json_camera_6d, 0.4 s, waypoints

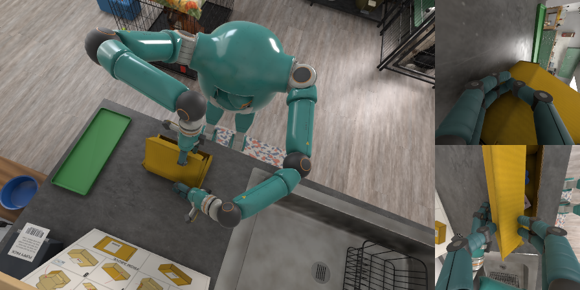R -93 33 709, -14 52 84, 35 -77 54, 34, tips 0 -27 145, 12 25 146, -12 24 146. L -142 148 782, -75 -23 62, -38 -61 -69, 0, tips 0 5 144, 12 -3 146, -12 -3 146. Base. Camera 829, 8 -39 -92
{"right": {"position": [-0.093, 0.033, 0.709], "rotation": [-0.926, -0.370, 0.074, 0.350, -0.767, 0.537], "gripper": 0.034, "thumb": [0.000, -0.027, 0.145], "index": [0.012, 0.025, 0.146], "middle": [-0.012, 0.024, 0.146]}, "left": {"position": [-0.142, 0.148, 0.782], "rotation": [-0.543, 0.753, -0.373, -0.378, -0.615, -0.692], "gripper": 0.000, "thumb": [0.000, 0.005, 0.144], "index": [0.012, -0.003, 0.146], "middle": [-0.012, -0.003, 0.146]}, "base": [0.000, 0.000, 0.000]}

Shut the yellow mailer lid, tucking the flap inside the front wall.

{"right": {"position": [-0.088, 0.023, 0.745], "rotation": [-0.927, -0.368, 0.076, 0.292, -0.577, 0.763], "gripper": 0.018, "thumb": [0.000, -0.021, 0.143], "index": [0.012, 0.020, 0.145], "middle": [-0.012, 0.020, 0.145]}, "left": {"position": [-0.143, 0.148, 0.782], "rotation": [-0.542, 0.753, -0.372, -0.378, -0.615, -0.692], "gripper": 0.000, "thumb": [0.000, 0.003, 0.144], "index": [0.012, -0.001, 0.145], "middle": [-0.012, -0.001, 0.145]}, "base": [0.000, 0.000, 0.000]}
